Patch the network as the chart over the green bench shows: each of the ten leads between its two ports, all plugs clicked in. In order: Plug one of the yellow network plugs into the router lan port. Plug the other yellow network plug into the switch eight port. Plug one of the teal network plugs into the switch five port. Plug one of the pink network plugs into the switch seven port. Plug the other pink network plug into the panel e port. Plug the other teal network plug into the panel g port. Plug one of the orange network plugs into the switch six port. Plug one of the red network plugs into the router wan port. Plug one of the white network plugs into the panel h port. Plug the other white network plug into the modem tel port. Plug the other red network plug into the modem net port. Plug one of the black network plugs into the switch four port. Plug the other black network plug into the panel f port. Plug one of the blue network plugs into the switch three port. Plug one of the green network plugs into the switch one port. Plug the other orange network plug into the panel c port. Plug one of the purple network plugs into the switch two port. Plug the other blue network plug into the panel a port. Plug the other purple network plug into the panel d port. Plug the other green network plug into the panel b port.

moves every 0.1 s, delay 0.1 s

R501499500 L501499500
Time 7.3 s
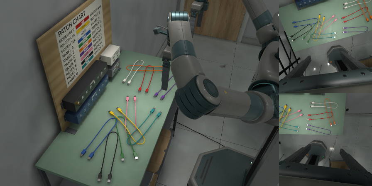C542 R582674563500600500547500588128e649621613 L539675460500600500547500588128e545622376

B504503502
B513511509
B524521517
B534530523
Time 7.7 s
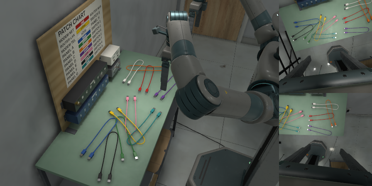C542 R575673560499600500545501589128e639621611 L534674456499600500545501590128e541622372

B540535527
B542536528
B538533526
B530527521
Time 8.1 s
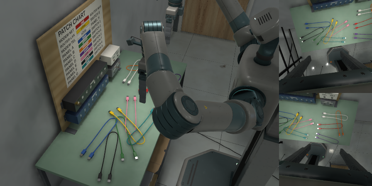C542 R542674545501600500537500593128e605621602 L510675438501600500537500593128e527622356

B519517513
hold
hold
hold
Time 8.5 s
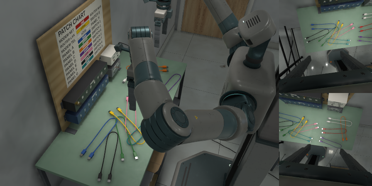C542 R536673540500600500535500594128e596621599 L506675433500600500535500594128e523622351

hold
hold
hold
hold
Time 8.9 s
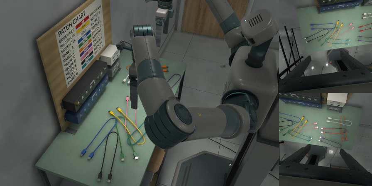C542 R535674540500600500535500594128e595621599 L506675433500600500535500594128e523622351

hold
hold
hold
hold
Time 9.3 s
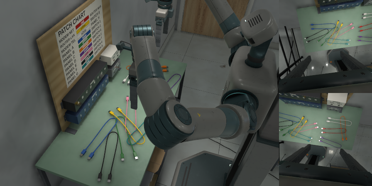C542 R536674541500600500535500594128e595621599 L506675433500600500535500594128e523622351

R500500500500500500495 L500500500500500500496
R499504503500499501500 L500502504500501500500
R498510508500498501485 L498506510500502501488
R494521516501495502500 L494514520501505502500
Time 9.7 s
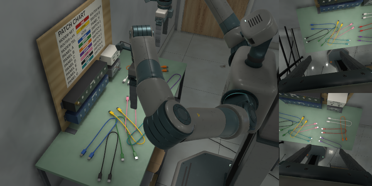C542 R535675541500600500534500594108e596622600 L506676434500600500536500593112e522622352

R489532524501493503483 L490522531501507503485
R485542531501490504500e503530519 L486529540501509503500
R482548535501489504482e505533521 L484533546502510503485
R482551537501489505500 L483535549502511504500
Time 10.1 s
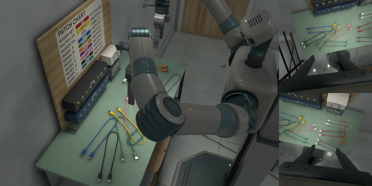C542 R531687550496600501525500597073e597631605 L502684445497600501544500590082e516623361

R482552538501489505483 L483536549502511504485e475507541
R482551538501489505500 L483537549503511504500e476509542
R481551537501489505485 L483537549503511504485
R482549536501489505500 L482537550503512504500
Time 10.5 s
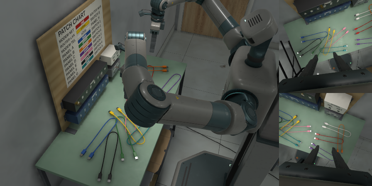C542 R525704563491600501513500599041e599643612 L496696461494600503555500584052e508625374

R483545533501490505495 L482536549503512504488
R488535526501492504500 L483534547503511504500
R492525518500494503500 L485531542503510504496
R496513509 L489523532503507503500e488513528
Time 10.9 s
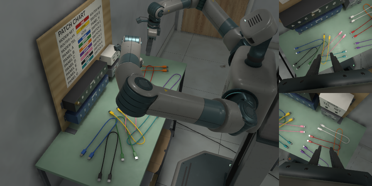C542 R520717572487599500503500600036e602652615 L491708477491599507565501576036e502631388

L493516522503505502500
L496508512
R501499499501500501500 L498504506
hold
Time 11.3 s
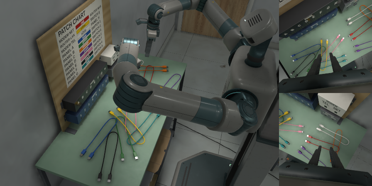C542 R519718573486599500502500600036e602653616 L489712483490599509568500573036e500633392

hold
hold
R500499499
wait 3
R501499499
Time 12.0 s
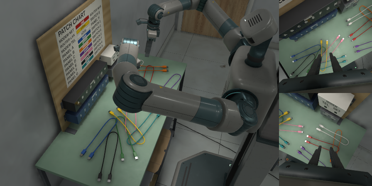C542 R519718573486599500502500600036e602653616 L489712483490599510568500573036e500633393

R501498498 L502498498
hold
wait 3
R499501502500504499500
R495504505500509498500e492498496
